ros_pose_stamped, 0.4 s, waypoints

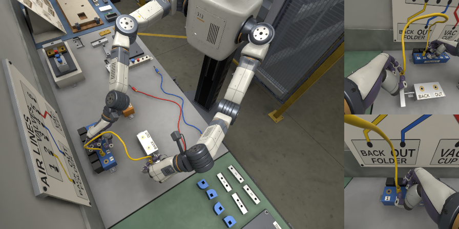R 816 -1 70, 37 48 -79, 83 -55 6, 15, tips 18 26 107, 17 68 108, 6 43 73, -10 41 64, -22 39 59. L 725 192 112, -7 -63 -77, -99 11 0, 3, tips 17 -33 107, 18 -57 109, 6 -45 62, -10 -43 56, -22 -42 51. Base. Camera 854 380 842, -41 -31 -86, -65 76 4
right_pose: {position: {x: 0.8160, y: -0.0011, z: 0.0704}, orientation: {x: -0.830, y: -0.455, z: -0.295, w: 0.127}}
right_gripper: {position: 0.0149}
right_thumb: {thumb_x: 0.0175, thumb_y: 0.0258, thumb_z: 0.1067}
right_index: {index_x: 0.0171, index_y: 0.0679, index_z: 0.1080}
right_middle: {middle_x: 0.0063, middle_y: 0.0434, middle_z: 0.0735}
right_ring: {ring_x: -0.0100, ring_y: 0.0413, ring_z: 0.0637}
right_little: {little_x: -0.0218, little_y: 0.0393, little_z: 0.0586}
left_pose: {position: {x: 0.7249, y: 0.1925, z: 0.1116}, orientation: {x: 0.628, y: -0.701, z: 0.225, w: 0.253}}
left_gripper: {position: 0.0027}
left_thumb: {thumb_x: 0.0174, thumb_y: -0.0334, thumb_z: 0.1072}
left_index: {index_x: 0.0183, index_y: -0.0571, index_z: 0.1090}
left_middle: {middle_x: 0.0064, middle_y: -0.0451, middle_z: 0.0624}
left_ring: {ring_x: -0.0100, ring_y: -0.0430, ring_z: 0.0561}
left_little: {little_x: -0.0218, little_y: -0.0416, little_z: 0.0511}
base: {forward: 0.0000, left: 0.0000, turn_left: 0.000}

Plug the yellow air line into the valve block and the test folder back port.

right_pose: {position: {x: 0.7715, y: -0.0050, z: 0.1128}, orientation: {x: -0.799, y: -0.507, z: -0.284, w: 0.155}}
right_gripper: {position: 0.0148}
right_thumb: {thumb_x: 0.0174, thumb_y: 0.0258, thumb_z: 0.1066}
right_index: {index_x: 0.0170, index_y: 0.0687, index_z: 0.1081}
right_middle: {middle_x: 0.0063, middle_y: 0.0432, middle_z: 0.0740}
right_ring: {ring_x: -0.0099, ring_y: 0.0408, ring_z: 0.0657}
right_little: {little_x: -0.0216, little_y: 0.0395, little_z: 0.0585}
left_pose: {position: {x: 0.7015, y: 0.1632, z: 0.1194}, orientation: {x: 0.670, y: -0.661, z: 0.240, w: 0.238}}
left_gripper: {position: 0.0000}
left_thumb: {thumb_x: 0.0192, thumb_y: -0.0553, thumb_z: 0.0931}
left_index: {index_x: 0.0244, index_y: -0.0343, index_z: 0.0901}
left_middle: {middle_x: 0.0064, middle_y: -0.0451, middle_z: 0.0623}
left_ring: {ring_x: -0.0101, ring_y: -0.0433, ring_z: 0.0560}
left_little: {little_x: -0.0213, little_y: -0.0412, little_z: 0.0514}
base: {forward: 0.0000, left: 0.0001, turn_left: 0.000}
